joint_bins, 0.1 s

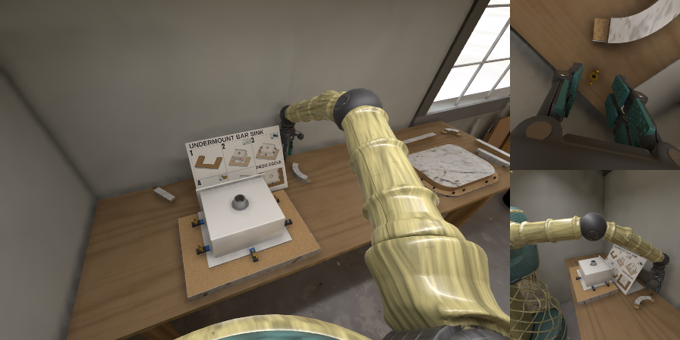R joints 100 27 26 47 -36 -59 -36, 967 -483 901, 1 0 -100, -56 83 -1, 44. Torso joints 752. Base. Head -19 41. Camera 130 -29 1609, 71 -24 -66, -32 -95 0

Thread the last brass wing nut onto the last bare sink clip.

124 127 128 123 132 127 135 60 128 128 128 128 128 128
